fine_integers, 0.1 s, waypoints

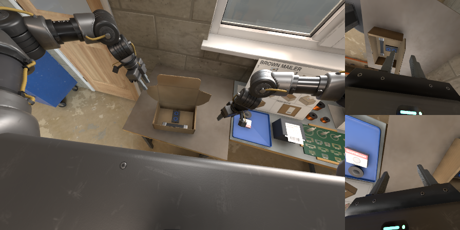R 462 -255 109, 11 4 -99, -38 93 0, 75. L 537 204 230, 0 -31 -95, 100 -2 0, 39. Base. Camera 113 7 725, 46 6 -88, 13 -99 0
46190,-25470,10870,-5861,29717,347,7506,53693,20432,23031,20726,20343,-3260,3945,0,0,0

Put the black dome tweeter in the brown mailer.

52538,-34945,9712,-6200,29661,347,7506,53702,20579,23035,20726,20345,-3267,3945,-5,-1,-4
